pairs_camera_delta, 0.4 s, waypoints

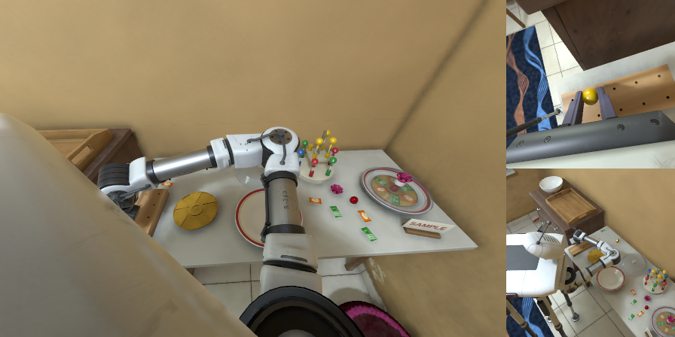R -399 164 499, -50 61 62, 3 -70 72, 26. Base. Head 34 44. Camera 1332, 0 -72 -69

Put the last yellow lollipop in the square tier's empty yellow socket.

position x=+0 y=-16 z=-15 grip=-6 | base forward=+0 left=+0 turn_left=+0.0
